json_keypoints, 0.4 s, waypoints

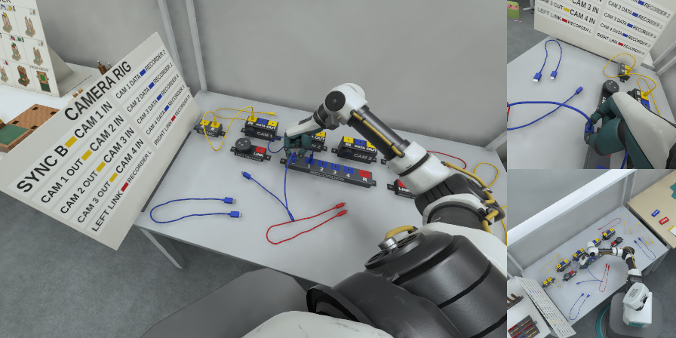R 413 -378 878, -24 15 -96, 77 63 -10, 0, tips 12 36 123, 17 56 125, 7 45 63, -10 43 56, -22 42 51. Base. Head -29 50. Camera 88 -42 1403, 52 -31 -80, -48 -88 3
{"arm": {"points": [442.2, -395.5, 992.6, 405.2, -384.1, 878.5, 420.6, -371.5, 876.5], "thumb": [11.5, 36.2, 123.4], "index": [17.1, 55.9, 125.4], "middle": [6.8, 45.0, 62.7], "ring": [-10.5, 43.0, 55.9], "little": [-21.8, 41.6, 51.0]}, "base": [0.0, 0.0, 0.000], "head": [-0.499, 0.867]}

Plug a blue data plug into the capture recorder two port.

{"arm": {"points": [426.4, -507.5, 988.6, 386.4, -484.8, 877.2, 401.2, -470.7, 876.7], "thumb": [19.4, 62.7, 112.2], "index": [21.1, 29.2, 112.0], "middle": [6.7, 44.7, 63.3], "ring": [-10.6, 42.7, 55.8], "little": [-21.2, 41.4, 51.2]}, "base": [-0.1, 0.3, 0.000]}
